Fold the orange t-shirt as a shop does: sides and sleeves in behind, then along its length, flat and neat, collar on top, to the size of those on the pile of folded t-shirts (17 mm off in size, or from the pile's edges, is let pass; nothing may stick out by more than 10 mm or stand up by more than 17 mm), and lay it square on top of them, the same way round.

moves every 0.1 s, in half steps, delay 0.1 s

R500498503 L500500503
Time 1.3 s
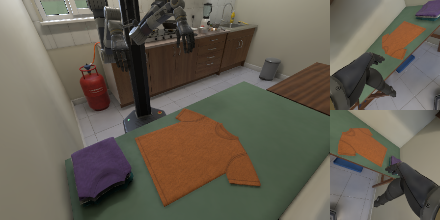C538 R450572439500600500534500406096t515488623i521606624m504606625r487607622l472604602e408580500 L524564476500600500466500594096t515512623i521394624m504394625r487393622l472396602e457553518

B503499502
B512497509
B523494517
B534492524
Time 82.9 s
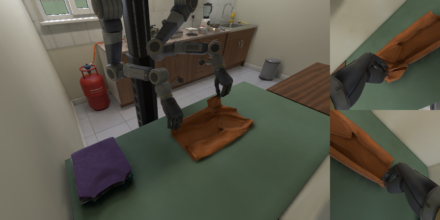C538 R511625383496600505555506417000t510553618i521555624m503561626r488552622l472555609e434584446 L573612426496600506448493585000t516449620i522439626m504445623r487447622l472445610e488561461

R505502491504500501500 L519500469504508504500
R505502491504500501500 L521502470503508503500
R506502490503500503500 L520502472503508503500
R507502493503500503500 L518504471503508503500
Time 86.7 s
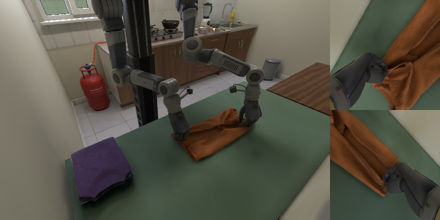C538 R516633374488598518554521419000t510553618i521555624m503561626r488552622l472555609e445584433 L594631393491592538478461589000t517449620i522439626m504445623r487447622l472445610e533555438

L499500499
hold
hold
hold
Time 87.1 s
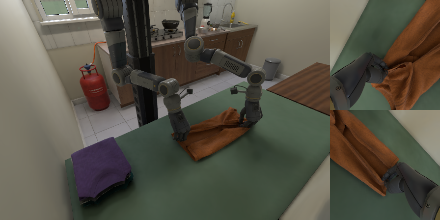C538 R516633374488598518554521419000t510553618i521555624m503561626r488552622l472555609e445584433 L594631392491591539478460589000t517449620i522439626m504445623r487447622l472445610e534555438

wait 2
R500500500 L497500500500504500500
L496500499500506500500
L496498499500508500500
R499500501 L496498499500510500500
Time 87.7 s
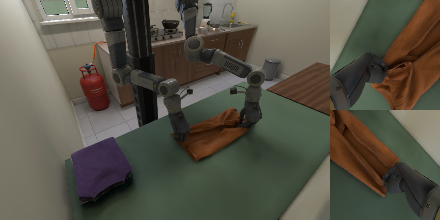C538 R517634374488598518554521419000t510553618i521555624m503561626r488552622l472555609e445584433 L594631392492591540481459589000t517449620i522439626m504445623r487447622l472445610e535555438

R500502500 L494500498500512500500
L494500498500510500500
R500500500 L494500498499508501500
L496500499499506501500
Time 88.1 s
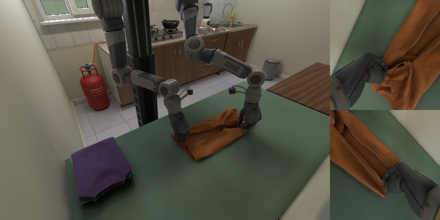C538 R517634374488598518554521419000t510553618i521555624m503561626r488552622l472555609e445584433 L593631391495591540488459591000t517449620i522439626m504445623r487447622l472445610e535555438

R499500501 L496498502500504500500
hold
hold
L499500501
hold
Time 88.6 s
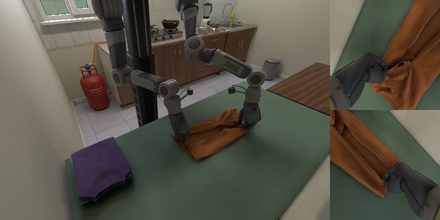C538 R517634374488598518554521419000t510553618i521555624m503561626r488552622l472555609e445584433 L592631391496591540491460591000t517449620i522439626m504445623r487447622l472445610e535555438

hold
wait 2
Rt509523485i498481491m502486494 Lt504474483i497526489
Rt507510495i499489495m501490496r500503500l500503500 Lt502487493i498518494m501503499r500497500l500497500
Rt505490503i499500499m501496498r500507500l500506500 Lt499507502i498507498m500498501r500494500l500494500
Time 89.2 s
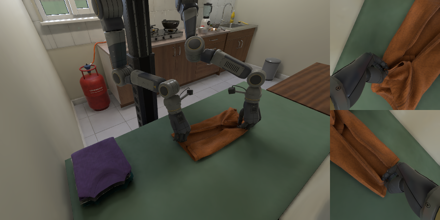C538 R517634374488598518554521419000t511553618i523554624m504561626r488553622l472555609e445584433 L592631390496591540490459591000t517450620i524439626m504444624r487447622l472445610e535555438

Rt504480506i498506501m500499499r500508500l500506500 Lt498517504i497501499m500495501r500493500
Rt505478507i498507502l500505500 Lt498518505m500494502l500495500
Rt506481505i499506501 Lt498516503
Rt501489501i500507500m500505500r500506500l500507500 Lt499510501i500494500m500494500r500494500l500493500
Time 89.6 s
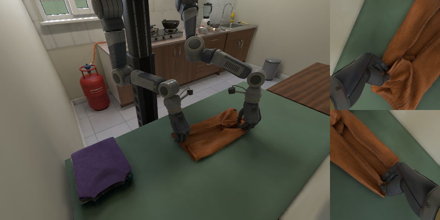C538 R517634374488598518554521419011t515534624i521560626m504560625r488561622l472562609e445584433 L592631390496591540491459591010t515466624i521441625m504439625r487440622l472438610e535555438

Rt500496500i500505500 Lt500504500
Rt499499499i500503500 Lm500497500
Rt499501500r500501500
Rt499496500i500505500m500506500r500505500l500505500 Lt500505500i500494500m500495500r500495500l500495500
hold
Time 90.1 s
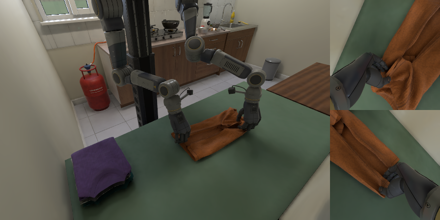C538 R517634374488598518554521419022t515528624i521566625m504565625r488566622l472568610e445584433 L592631390496591540491459591022t515472625i521435625m504435625r487434622l472432610e535555438

Rm500504500 Li500496500
hold
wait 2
Rt500497500i500502500m500502500r500502500l500502500 Lt500502500i500498500m500498500r500498500l500498500
hold
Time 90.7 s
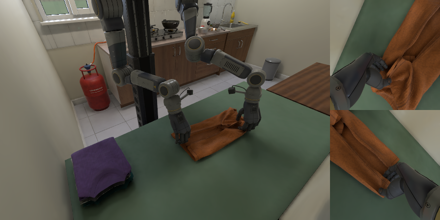C538 R517634374488598518554521419031t515524625i521570625m504570625r488571622l472573610e445584433 L592631391496591540491459591032t515477625i521430625m504430625r487429622l472427610e535555438

Ri500502500
hold
Ri500502500
hold
hold
Ri501501500
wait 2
R499498501
R499492501 L499490501499500499500
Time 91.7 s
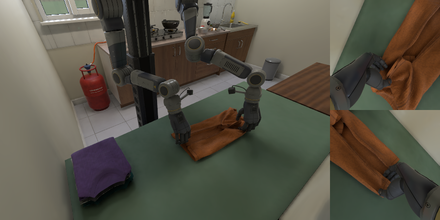C538 R517634374488598518554521419036t514521625i522573625m504572625r488573622l472575610e445584433 L592631391496591540491459591035t514478625i521428625m504428625r487428622l472426610e535555438

R500484500m500501500r500501500l500501500 L500482500496500499500t501501500i500499500m500499500r500499500l500499500
R499472499499500499500i499500500 L500472500494500500500
R499462499497500497500t501499500i499501500m500501500l500501500 L503464500493500499500t500502500i500499500m500499500r500498500l500498500
R496458499496498499500 L503458500490502499500m500499500
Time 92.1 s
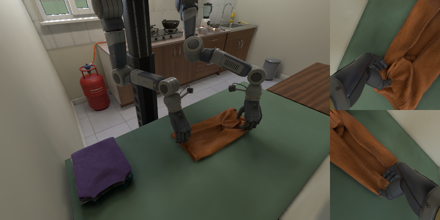C538 R517631373489598517555520419037t514521625i521573625m504573625r488573622l472575610e445584433 L593628390496592538490462592036t515479625i521427625m504427625r487427622l472425610e533554437

R496458499494496498500t500498500m500502500r500502500l500502500 L500458503490502499500t500502500i500499500m500498500l500498500
R494460500496494496500i500501500 L502460507487500499500i500499500e484492494
R492462501496492496500t500498500i500502500m500502500r500502500l500502500 L508462512486500498500t500502500i500498500m500498500r500498500l500498500e487492494
R492462501494490495500 L514464518486502498500
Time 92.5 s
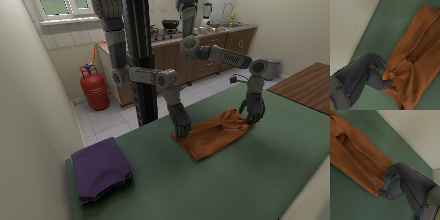C538 R516622373491599513557516420040t515520625i521574625m504574625r488575622l472577610e445584433 L593619390497595530491470595040t515481625i521426625m504425625r487426622l472423610e529553437

R493464502494488495500t500498500i500502500m500502500r500502500l500502500 L519468524487502499500t500502500i500498500m500498500
R492468503496488496500r500501500 L525470530487502499500m500499500
R492470503496490496500t500498500i500502500r500502500 L528470535486500498500t500502500i500498500m500499500r500498500l501498500
R489472504494490495500i500501500m500501500l501501500 L532474542484500500500m500499500
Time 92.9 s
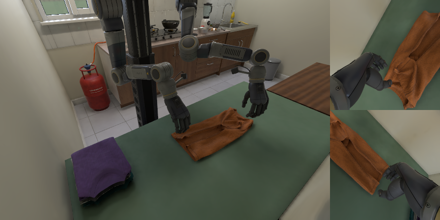C538 R514614372493599508564511424044t515518625i521576625m504577625r487577622l472579610e443584435 L598612394499598520492480598044t515483625i521424625m504423625r487424622l472422610e528553437

R488474505494490495500t500498500i500502500m500502500r500502500l501502500 L537476546486502501500t500502500i500498500m500498500r500498500l500498500
R486476507494490495500i500501500 L540480551487502499500e533498499
R486480507496490496500t500498500i500501500 L543484554486502498500r500498500l500499500e534498501
R488486505496490496500i500501500r500501500 L540488551487500499500i500499500m500499500e537500503
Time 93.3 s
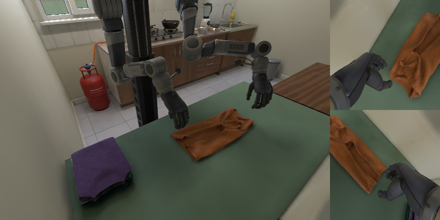C538 R512609373497600503570505429047t515516625i521578625m504578625r487579622l473581610e441585438 L606607403499600509493491599047t515484625i521422625m504422625r487422622l472419610e533554437

R488490505497492497500m500501500l500501500 L534492546490500499500t500501500l500499500e534500506
R490494505498494496500 L525496535493502499500
R495496503 L516496525
L507498514
